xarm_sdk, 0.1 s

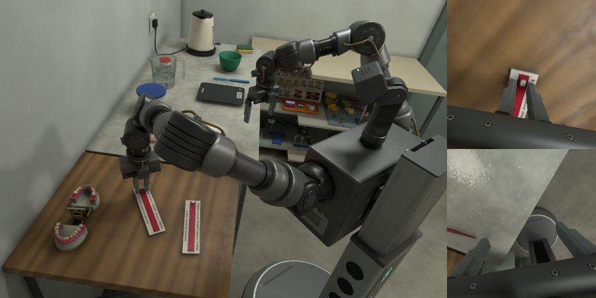R 453 60 121, 0 0 -100, 0 -100 0, 110. L 403 561 27, 0 -1 -100, -18 -98 1, 18. Base. Camera -297 838 774, 61 -51 -61, -58 -81 10
right.set_servo_cartesian([452.8, 60.5, 120.8, 180.0, 0.0, 0.0])
right.set_gripper_position(850)
left.set_servo_cartesian([403.1, 560.8, 27.2, 179.7, -0.2, -10.1])
left.set_gripper_position(142)
base.move(0.0, 0.0, 0.0)

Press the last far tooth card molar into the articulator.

right.set_servo_cartesian([452.8, 60.3, 120.8, 180.0, 0.0, 0.0])
left.set_servo_cartesian([402.5, 560.3, 28.0, 179.7, -0.2, -10.1])
left.set_gripper_position(95)
base.move(0.0, -0.1, 0.0)
